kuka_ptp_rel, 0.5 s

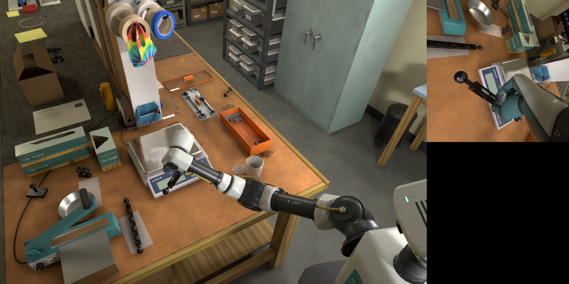R joints 50 40 68 12 -103 8, 484 -592 190, -32 -2 -95, 78 -58 -26, 0, tips 15 36 124, 16 56 125, 7 45 63, -10 43 56, -22 41 51. Torso joints 452. Base. Camera 454 215 1120, -10 -72 -69, -99 14 0

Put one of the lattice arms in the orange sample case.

PTP_REL {A1 0.09, A2 -0.12, A3 -0.10, A4 -0.17, A5 0.01, A6 -0.04}
SET_base({forward -55.7, left -29.7, turn_left 1.86})
